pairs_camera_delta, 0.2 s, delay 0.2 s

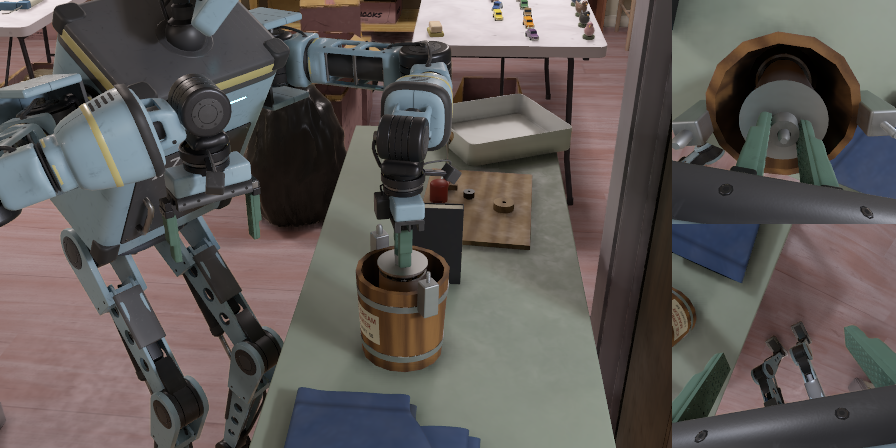R -174 24 1186, 3 87 49, -87 27 -41, 110. L 110 50 1356, 4 87 49, 12 48 -87, 25. Base. Camera 902, -3 -87 -49

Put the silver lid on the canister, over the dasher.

R: position x=+0 y=+0 z=+0 | L: position x=+1 y=+16 z=+8 grip=-24
